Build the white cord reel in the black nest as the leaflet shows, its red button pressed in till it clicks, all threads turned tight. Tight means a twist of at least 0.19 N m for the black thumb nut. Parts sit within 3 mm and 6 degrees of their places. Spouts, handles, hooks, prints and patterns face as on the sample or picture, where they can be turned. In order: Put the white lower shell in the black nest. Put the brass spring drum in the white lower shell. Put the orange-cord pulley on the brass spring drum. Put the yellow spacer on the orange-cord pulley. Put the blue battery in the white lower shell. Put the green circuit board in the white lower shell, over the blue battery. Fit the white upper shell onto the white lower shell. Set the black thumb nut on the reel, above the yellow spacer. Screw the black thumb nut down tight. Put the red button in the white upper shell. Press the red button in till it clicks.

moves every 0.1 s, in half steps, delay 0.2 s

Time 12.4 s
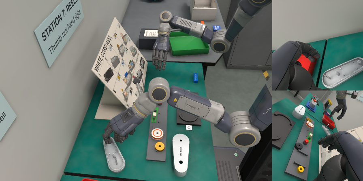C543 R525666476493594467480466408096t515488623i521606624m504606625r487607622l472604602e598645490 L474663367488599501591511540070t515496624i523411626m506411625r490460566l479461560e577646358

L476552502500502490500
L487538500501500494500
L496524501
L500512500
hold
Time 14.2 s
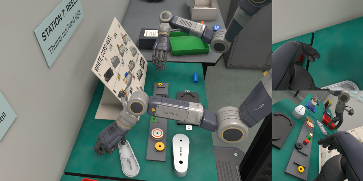C543 R525666476493594467480466408096t515488623i521606624m504606625r487607622l472604602e598645490 L466679367500600501593500538070t515496624i523411626m506411625r490460566l479461560e567641359

L519478495490504498500
L531480493485506494500
L541486490481506492500
L547496488478506492500
L542508489479508494500
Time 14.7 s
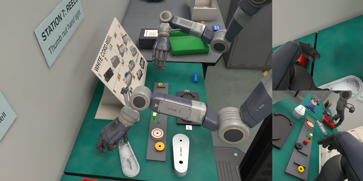C543 R525666476493594467480466408096t515488623i521606624m504606625r487607622l472604602e598645490 L470674366502600493594500535070t515496624i523411626m506411625r490460566l479461560e568641358

L536518491484506493500
L525522493488504495500
L515520496493502498500
L509516498
L502510499
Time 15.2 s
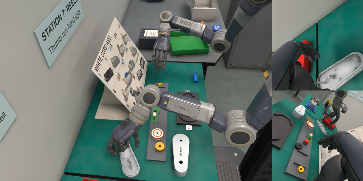C543 R525666476493594467480466408096t515488623i521606624m504606625r487607622l472604602e598645490 L480676363507597477595500530070t515496624i523411626m506411625r490460566l479461560e574645358

L502504499500500500500
hold
hold
hold
L500504500
L500514500
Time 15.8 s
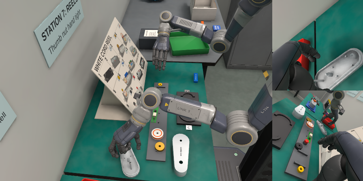C543 R525666476493594467480466408096t515488623i521606624m504606625r487607622l472604602e598645490 L481680363508597475596500529070t515496624i523411626m506411625r490460566l479461560e576645358

L500524500
L502532499
L502534499
L503532500
L503526500
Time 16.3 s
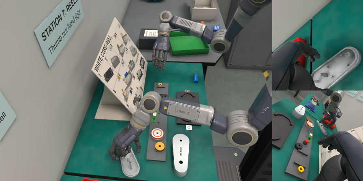C543 R525666476493594467480466408096t515488623i521606624m504606625r487607622l472604602e598645490 L480686363508597475596500530070t515496624i523411626m506411625r490460566l479461560e576645358

L502520499
L502512499
L502506499
hold
Li501500500
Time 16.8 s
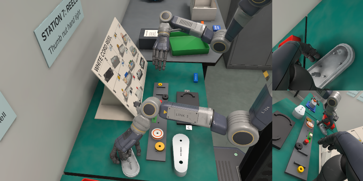C543 R525666476493594467480466408096t515488623i521606624m504606625r487607622l472604602e598645490 L480691363508597475596500529070t515496624i523411626m506411625r490460566l479461560e577646358

Lt500495500i501503500m500504500
Lt500494500i501504500m500505500
Lm500505500
Lt500495500i500505500m500505500
Lt500495500m500505500
Li500505500m500505500
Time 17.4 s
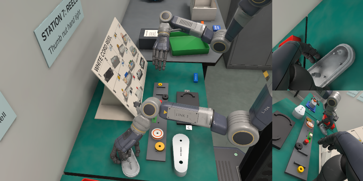C543 R525666476493594467480466408096t515488623i521606624m504606625r487607622l472604602e597645490 L480691363507597475596501530063t515492624i523412625m506414625r490460566l479461560e577646358

Lt500501500i500505500m501500500
Li500505500
Li500505500
hold
Li500505500
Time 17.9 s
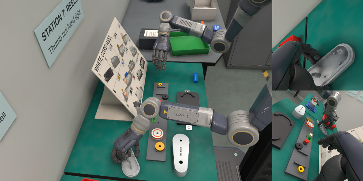C543 R525666476493594467480466408096t515488623i521606624m504606625r487607622l472604602e598645490 L480691363507597475596501529058t515489624i523415625m507418625r490460566l479461560e577646358

hold
Li500505500m499500500
hold
Lt500496500i500501500m500502500
Lt500492500i500503500m500504500r500500498l500500498
Lt500492500r500500497
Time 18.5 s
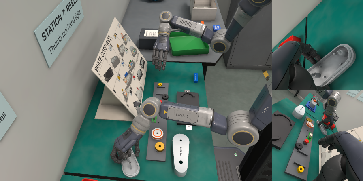C543 R525666476493594467480466408096t515488623i521606624m504606625r487607622l472604602e598645490 L480691363507597475596501529057t515490624i523417625m506418625r490460566l479461560e577646358

Li500505500m500504500l501500497
Lm500505499r500500497
Lt500493500r500500497l501500498
Lr500500497l500500498
L504502499
L504500499r500499498l500500498
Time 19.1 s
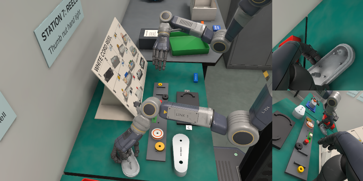C543 R525666476493594467480466408096t515488623i521606624m504606625r487607622l472604602e598645490 L480691363507597475596500529054t515487625i523418625m506419625r490460561l479460556e577646358

L504498499
L504490499
L504482499r499499498l500499499
L508470504501502502500e496498493
L516464513503502500500
L530464524506504501500
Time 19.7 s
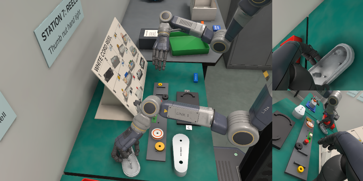C543 R525666476493594467480466408096t515488623i521606624m504606625r487607622l472604602e598645490 L481690363508597475596500529052t515487625i523419626m506421625r490459558l479460553e577646358

L546466537510508502500t501492499i500505500r500499500l500499499
L563472549513510503500
L572480560515512503500
L579486565517514502500
L580488566517514502500
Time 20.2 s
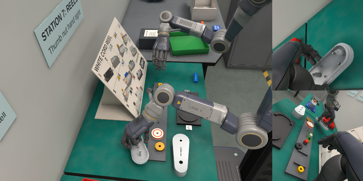C543 R525666476493594467480466408096t515488623i521606624m504606625r487607622l472604602e598645490 L492680373504598483597500523052t515486625i524419626m506421625r490458557l478459552e585648358

L581490568514514501500
L581492568511514501500
L581494568506514501500
L581498571498514501500
L581500571493514501500
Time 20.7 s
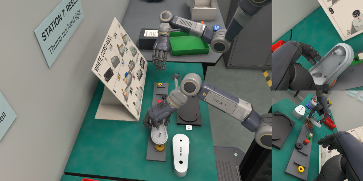C543 R525666476493594467480466408096t515488623i521606624m504606625r487607622l472604602e597645490 L514678393501600495600500509052t515486625i524419626m506421625r490457557l478459552e602652359

L581502571487514500500
L581506573484514500500
L579508572484516500500
L574508566484514500500
L568510558486512499500
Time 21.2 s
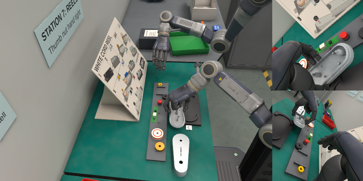C543 R525666476493594467480466408096t515488623i521606624m504606625r487607622l472604602e597645490 L535679412498599485600501496052t515486625i524419626m506421625r490457557l478459552e608652358

L552510545490508500500
L538510531493506501500
L522510518496504498500
L512508508499502498500
hold
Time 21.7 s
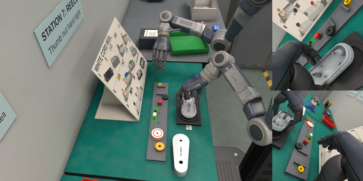C543 R525666476493594467480466408096t515488623i521606624m504606625r487607622l472604602e597645490 L550681425496597475599501487052t515486625i524419626m506421625r490457557l478459552e599651360

hold
hold
L500500497
L500502497497500500500
L500504497493500501500
L502506499491500502500
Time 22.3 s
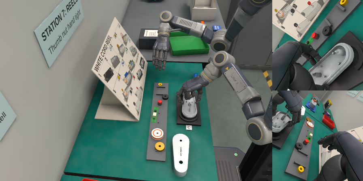C543 R525666476493594467480466408096t515488623i521606624m504606625r487607622l472604602e597645490 L550683426497597474599500486052t515486625i524419626m506421625r490457557l478459552e599651361

L499508498491500502500
L500506497491500502500
L502504499494500502500
L502502499496500501500
hold
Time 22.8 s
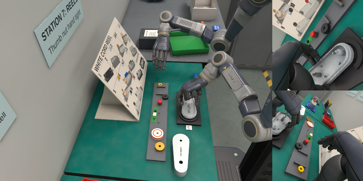C543 R525666476493594467480466408096t515488623i521606624m504606625r487607622l472604602e597645490 L550684425495594466599500487052t515486625i524419626m506421625r490457557l478459552e596651363

hold
hold
hold
L500500497
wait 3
L503502497
hold
L502504499
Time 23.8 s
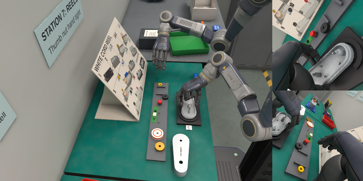C543 R525666476493594467480466408096t515488623i521606624m504606625r487607622l472604602e597645490 L550685425495594465599500487052t515486625i524419626m506421625r490457557l478459552e595651363

L502508499
L502510499
L502510499
L502506496
L502504496
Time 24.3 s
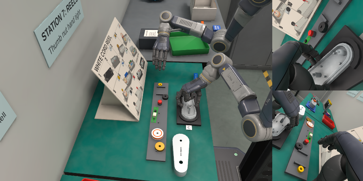C543 R525666476493594467480466408096t515488623i521606624m504606625r487607622l472604602e597645490 L550687425495594465599500487052t516487625i524419626m506421625r490457557l478459552e595651363

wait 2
Lt501496500i499502500m500501500
Lt501500500i500501500m500501500
Lt500502500i500498500m500498500
Lt500503500i500497500m500497500
Lt500503500i500496500m500495500
Lt500504500i500495500m500496500
Li501495500m500497500
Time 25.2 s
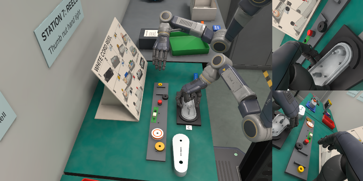C543 R525666476493594467480466408096t515488623i521606624m504606625r487607622l472604602e597645490 L550688425495594465599500487056t516489625i523417626m506419625r490457557l478458552e596651363

Li501495500
hold
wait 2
L502496499
L502490499
L500474497i500501500m500499500r500501502l500501501
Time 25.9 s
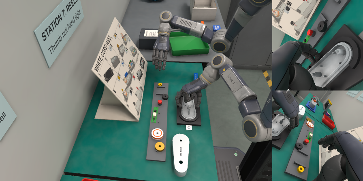C543 R525666476493594467480466408096t515488623i521606624m504606625r487607622l472604602e597645490 L550688425495594465599500487064t516493625i524412626m506415625r490457557l478459552e596651363

L500458497i500503500r500502503
L502444499r500501503l501502503
L502442499t499500500l501502504
L502454499r500500502l501501505
L503470497r500500502
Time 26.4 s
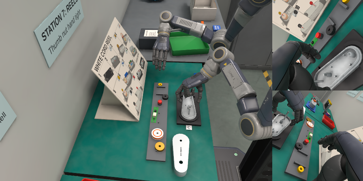C543 R525666476493594467480466408096t515488623i521606624m504606625r487607622l472604602e597645490 L550678425495594465599500487064t516493625i524414626m506414625r490459560l478460554e594651364

L503486497r500500502l500500503
L502496499r500500502
Lr500500502
Lr500500502
hold
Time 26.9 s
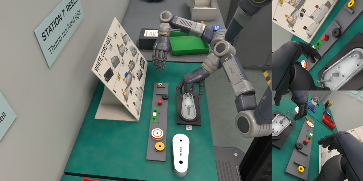C543 R525666476493594467480466408096t515488623i521606624m504606625r487607622l472604602e597645490 L550672425495594465599500487064t515493625i524414626m506414625r490459564l478461559e591650366

Lt500502500i499497500m499505499
Lt500508500i496491500m499521491
Lt500514499i494485499m499535472r500501501
Lt500516498i493485498m500534460
Lt501512499i495490498m502519462
Lt500507499
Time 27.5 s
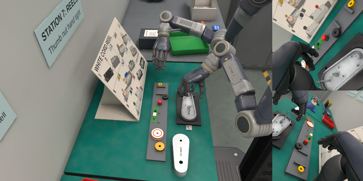C543 R525666476493594467480466408096t515488623i521606624m504606625r487607622l472604602e597645490 L550672425495594465599500487065t515503624i519401625m504445605r490460566l478461559e591650366

hold
Lm500500497
L503498497
L503494497
L502490499
L500484497
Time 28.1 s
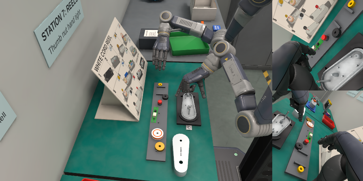C543 R525666476493594467480466408096t515488623i521606624m504606625r487607622l472604602e597645490 L550672425495594465599500487072t515513623i516394624m506456574r490460566l478461559e591650366

L499478493t500496501i499504501
L496476488503502500500t500488502i499511502
L493478485506504501500t500489501i500512501
L489484480506506498500t500488499i500513496
L487490477507508496500t500490494i500511491
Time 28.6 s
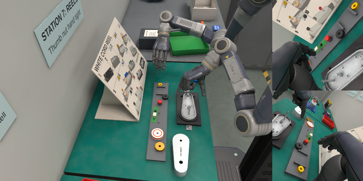C543 R525666476493594467480466408096t515488623i521606624m504606625r487607622l472604602e597645490 L549668424495594466599500486065t515508624i515400625m506456574r490460566l478461559e590650366

L487496475509508498500t500489488i501513483
L487500475509508498500t501489484i501507488
L487500475509508498500t500495491i501503493
L487498475509508498500t499498496i499499500
L486500473509508498500t499497500i500502500m500500499r500500499l501500499
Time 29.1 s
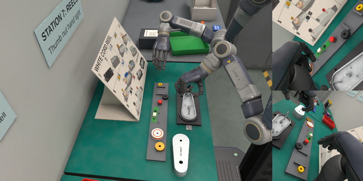C543 R525666476493594467480466408096t515488623i521606624m504606625r487607622l472604602e597645490 L545666419495596473598499479034t516488613i516422610m506456574r490460566l478461559e597651361

L484500474509508498500t500498497i500501498m500501500r500500499l501500500
L484500474509508498500t500499500i500502499
L484498474509508498500t500497500i500503499m500500497r500500497l500499498
L487500475509508495500t500500499i500500499m500499500r500500501l500500501
L487500475509508498500t501500498i500499499m500500501l500500501
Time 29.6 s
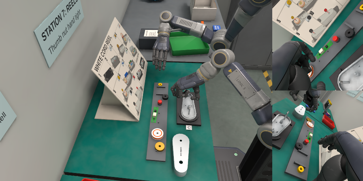C543 R525666476493594467480466408096t515488623i521606624m504606625r487607622l472604602e597645490 L541666412496598481596499471029t515484608i516423608m506457574r490460565l479461559e608652357

L486500473509508498500r500500502
L486500473509508498500
L484500474509508498500
L484500474509508498500
L483498473509510498500
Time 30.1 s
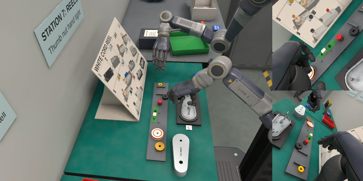C543 R525666476493594467480466408096t515488623i521606624m504606625r487607622l472604602e597645490 L537666407498599489594498465029t516484607i516423607m506457574r490460566l479461560e615651357

L483500470509510498500
L477504462506512498500
L469508453506516498500
L460512442504522499500
L454518431502524499500
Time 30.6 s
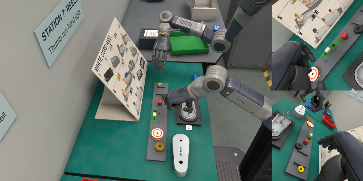C543 R525666476493594467480466408096t515488623i521606624m504606625r487607622l472604602e597645490 L531667398499600498589499455029t516484607i516423607m506457574r490460566l479461560e616651359

L449522425500526500500
L448526424500528500500
L457530435500524500500
L468534448500520500500
L481540467498512501500
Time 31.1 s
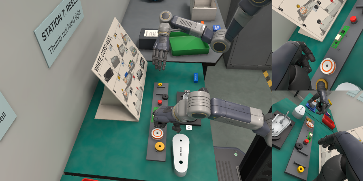C543 R525666476493594467480466408096t515488623i521606624m504606625r487607622l472604602e597645490 L518672380500600500577500436029t516484607i516423607m506457574r490460566l479461560e606652360

L490542482498506501500
L496538493
L500532497
L503522500
L503512500
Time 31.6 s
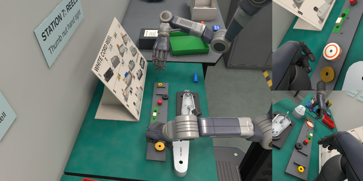C543 R525666476493594467480466408096t515488623i521606624m504606625r487607622l472604602e598645490 L512681372500600500569500428029t516484607i516423607m506457574r490460566l479461560e601652359

L503506500
hold
hold
hold
hold
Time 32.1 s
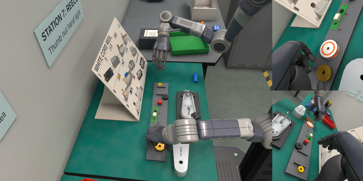C543 R525666476493594467480466408096t515488623i521606624m504606625r487607622l472604602e597645490 L512686372500600500570500428029t516484607i516423607m506457574r490460566l479461560e602652359

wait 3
L503504500
L501512502
L500520500
L502526499
L502524499
L502518499
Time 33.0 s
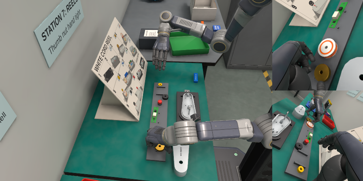C543 R525666476493594467480466408096t515488623i521606624m504606625r487607622l472604602e597645490 L512689372500600500569500428029t516484607i516423607m506457574r490460566l479461560e603652359

L502510499
L503504500
hold
hold
L502500499t500496499i500504500
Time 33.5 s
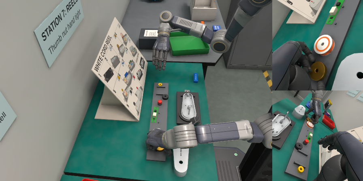C543 R525666476493594467480466408096t515488623i521606624m504606625r487607622l472604602e597645490 L512693372500600500570500428029t516484607i516423607m506457574r490460566l479461560e603652360

Lt500495499
Li501505501
Lt501497500i501505500
Lt500502500i500501500
Lt500499500i500502499m500500499r500500499l500500499
Lm500500497r500500497l500500497
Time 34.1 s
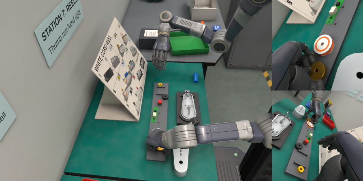C543 R525666476493594467480466408096t515488623i521606624m504606625r487607622l472604602e597645490 L512693372500600500570500428022t516479606i517427608m506457574r490460566l479461560e603652360

Lt500497499i500502499
Lt500496499i500504499m500500497r500500497l501500497
Lm500500497r500500497l501499498
Lm500500497l501499498
Lm500500497r500499498l500499498
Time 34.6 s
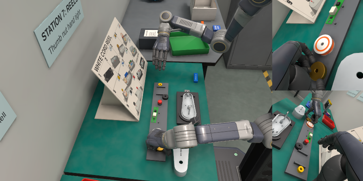C543 R525666476493594467480466408096t515488623i521606624m504606625r487607622l472604602e597645490 L512693372500600500570500428022t516479606i517428607m506457572r490460563l479461557e603652360

L502496499r500499498
L502494499
L502490499
L502484499
L500470500
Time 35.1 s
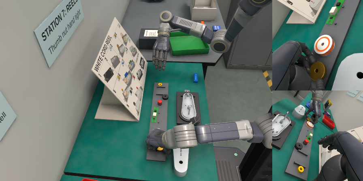C543 R525666476493594467480466408096t515488623i521606624m504606625r487607622l472604602e597645490 L512693372500600500570500428021t516479606i517428607m506457567r490459560l479460554e603652360

L501460502
L509452508
L517450515
L527452527
L539458541
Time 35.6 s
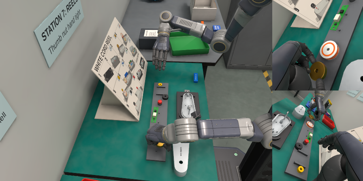C543 R525666476493594467480466408096t515488623i521606624m504606625r487607622l472604602e597645490 L512686373500600500570500428021t516478606i517428607m506457567r490459560l479460554e602652359

L550468555
L560478564
L565484571
L568488574503500500500
L568492574
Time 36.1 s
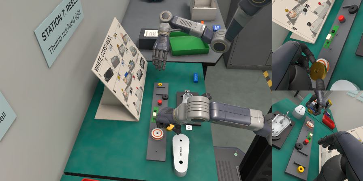C543 R525666476493594467480466408096t515488623i521606624m504606625r487607622l472604602e597645490 L522675384500600499570500428021t516478606i517428607m506457567r490459560l479460554e610652361

L567496572e548492499
L560502564
L551508556
L541508544
L530508530
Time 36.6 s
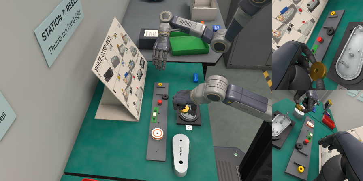C543 R525666476493594467480466408096t515488623i521606624m504606625r487607622l472604602e597645490 L541673405500600500570500428021t516478606i517428607m506457567r490459560l479460554e625650360

L518508516
L509508508
hold
hold
hold
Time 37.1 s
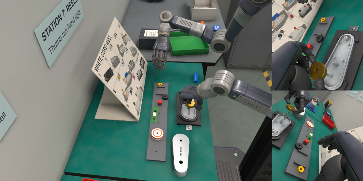C543 R525666476493594467480466408096t515488623i521606624m504606625r487607622l472604602e597645490 L548675413500600500570500428021t516478606i517428607m506457567r490459560l479460554e629648359

hold
hold
L502498496
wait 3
L502502499
L502504499
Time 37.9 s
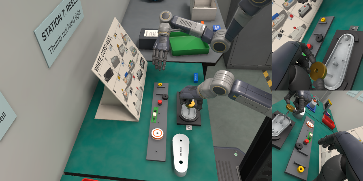C543 R525666476493594467480466408096t515488623i521606624m504606625r487607622l472604602e597645490 L548676413500600500570500428021t516478606i517428607m506457567r490459560l479460554e629648359

L503506497
L503508497
L504510499
L503510500
L502512499
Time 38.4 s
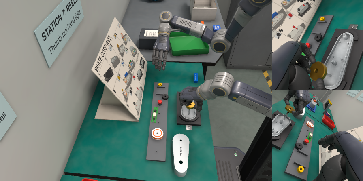C543 R525666476493594467480466408096t515488623i521606624m504606625r487607622l472604602e597645490 L548678413500600500570500428021t516478606i517428607m506457567r490459560l479460554e630648359

L502514499
L502518499
L502520499
L503522497
L502520499
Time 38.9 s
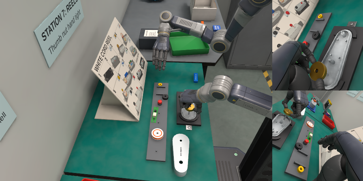C543 R525666476493594467480466408096t515488623i521606624m504606625r487607622l472604602e597645490 L548682413500600500570500428021t516478606i517428607m506457567r490459560l479460554e631647359

L502520499
L502520499
L502518499
L502516499
L502510499
